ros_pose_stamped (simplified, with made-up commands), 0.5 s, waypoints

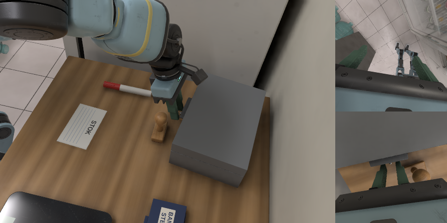R 495 -496 41, 16 -23 -96, -80 -60 1, 23. L 421 344 321, 0 0 -100, 0 -100 0, 110. Camera 146 -896 662, 40 50 -76, 84 -54 8
right_pose: {position: {x: 0.4953, y: -0.4960, z: 0.0412}, orientation: {x: 0.885, y: -0.444, z: 0.124, w: 0.070}}
right_gripper: {position: 0.0227}
left_pose: {position: {x: 0.4214, y: 0.3444, z: 0.3212}, orientation: {x: -1.000, y: 0.000, z: 0.000, w: 0.000}}
left_gripper: {position: 0.1100}

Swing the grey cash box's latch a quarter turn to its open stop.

right_pose: {position: {x: 0.4962, y: -0.4975, z: 0.0304}, orientation: {x: 0.885, y: -0.443, z: 0.125, w: 0.069}}
right_gripper: {position: 0.0000}
left_pose: {position: {x: 0.4209, y: 0.3447, z: 0.3213}, orientation: {x: -1.000, y: 0.000, z: 0.000, w: 0.000}}
